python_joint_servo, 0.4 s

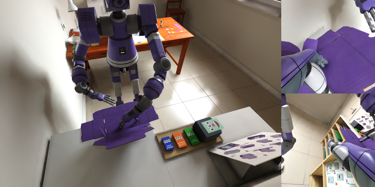R joints -10 32 2 105 72 -65 -80, 242 -219 758, 3 8 -100, 30 95 9, 30, tips 55 104 74, 27 144 97, 4 153 102, -18 144 97. L joints 65 15 -68 59 83 -50 -54, 500 -31 816, 2 -3 -100, -16 99 -3, 96, tips 15 12 123, 21 -106 124, 5 -104 126, -12 -107 121. Torso joints 505. Base. Camera 979 -36 1644, -66 12 -75, 19 98 -1
right.servo_j([-0.179, 0.551, 0.027, 1.828, 1.256, -1.133, -1.393])
right.gripper.move(0.030)
right.move_thumb(0.055, 0.104, 0.074)
right.move_index(0.027, 0.144, 0.097)
right.move_middle(0.004, 0.153, 0.102)
right.move_ring(-0.018, 0.144, 0.097)
left.servo_j([1.127, 0.254, -1.195, 1.031, 1.442, -0.871, -0.950])
left.gripper.move(0.096)
left.move_thumb(0.015, 0.012, 0.123)
left.move_index(0.021, -0.106, 0.124)
left.move_middle(0.005, -0.104, 0.126)
left.move_ring(-0.012, -0.107, 0.121)
torso.move(0.505)
base.move(0.000, 0.000, 0.000)

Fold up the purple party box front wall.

right.servo_j([-0.055, 0.542, -0.028, 1.781, 1.228, -1.160, -1.339])
right.move_index(0.028, 0.143, 0.097)
left.servo_j([1.142, 0.205, -1.230, 0.949, 1.406, -0.890, -0.928])
left.move_thumb(0.015, 0.010, 0.124)
left.move_middle(-0.001, -0.114, 0.126)
left.move_ring(-0.012, -0.107, 0.122)
torso.move(0.504)
